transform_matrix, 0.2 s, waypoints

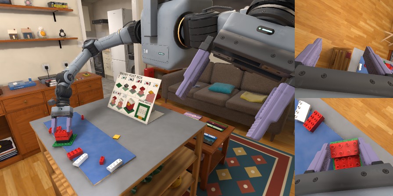R 534 -195 86, 25 53 -81, 90 -43 0, 62. L 325 531 452, 59 -3 -80, 38 -87 32, 94. Base. Camera 508 658 551, -46 -80 -38, -86 51 -2
right matrix: 0.348 0.903 0.253 0.534 0.729 -0.430 0.533 -0.195 0.590 -0.001 -0.808 0.086; gripper: 0.062
left matrix: 0.707 0.384 0.594 0.325 0.497 -0.867 -0.031 0.531 0.503 0.317 -0.804 0.452; gripper: 0.094
base: 0.000 0.000 0.000

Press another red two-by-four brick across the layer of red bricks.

right matrix: 0.350 0.902 0.251 0.534 0.729 -0.431 0.533 -0.196 0.589 -0.003 -0.808 0.085; gripper: 0.049
